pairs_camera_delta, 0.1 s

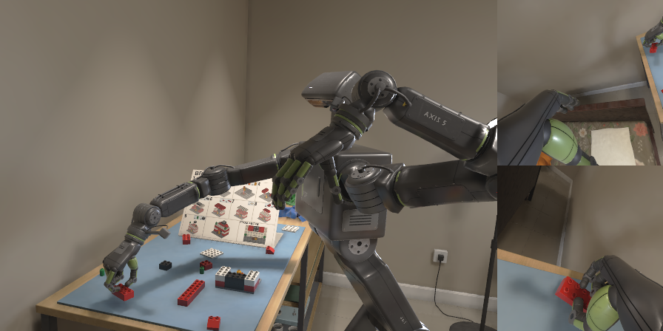R -361 356 1117, -3 98 18, -61 13 -78, 8, tips 18 31 106, 18 62 108, 6 44 64, -10 41 57, -22 41 52. L 108 62 713, -3 98 18, 97 -1 23, 96, tips 15 12 123, 21 -106 124, 4 -106 125, -13 -107 122, -28 -104 102. Base. Camera 1410, 3 -98 -18

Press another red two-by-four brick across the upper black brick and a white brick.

R: position x=+16 y=-10 z=+2 rotation rx=-0.1 ry=+0.0 rz=-0.1 grip=-4 thumb thumb_x=+0 thumb_y=+3 thumb_z=-2 index index_x=+0 index_y=-3 index_z=-1 middle middle_x=+0 middle_y=+1 middle_z=+2 ring ring_x=+0 ring_y=+0 ring_z=+1 little little_x=+0 little_y=+0 little_z=+1 | L: position x=+0 y=+0 z=+1 | base forward=+0 left=+0 turn_left=+0.0
